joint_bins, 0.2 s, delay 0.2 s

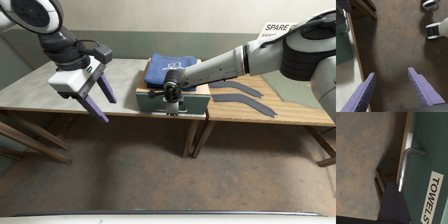R joints 105 5 -126 82 -85 55 -11, 546 -24 867, 27 -2 -96, 96 -6 27, 0. L joints 126 49 -110 116 110 -85 -31, 407 203 1052, 9 0 -100, -99 7 -9, 71. Torso joints 366. Base. Head 0 49. Camera 148 0 1332, 66 0 -75, 0 -100 0

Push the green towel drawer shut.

128 128 128 127 128 128 127 0 128 128 128 128 128 128 128 141 128 128 128 128 128 128
